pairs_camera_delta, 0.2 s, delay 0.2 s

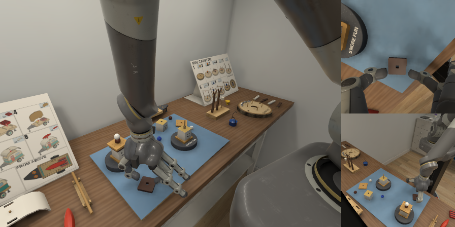R -77 217 549, 1 87 49, 97 10 -21, 49, tips 0 -37 159, 30 125 157, 0 35 161, -30 124 157. Base. Camera 1297, 0 -87 -49

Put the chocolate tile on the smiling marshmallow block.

position x=-1 y=+18 z=+11 rotation rx=+0.1 ry=-0.1 rz=+0.1 grip=-3 thumb thumb_x=+0 thumb_y=+1 thumb_z=-1 index index_x=+0 index_y=+0 index_z=-1 middle middle_x=+0 middle_y=+1 middle_z=+0 ring ring_x=+0 ring_y=+0 ring_z=-1 | base forward=+0 left=+0 turn_left=+0.0
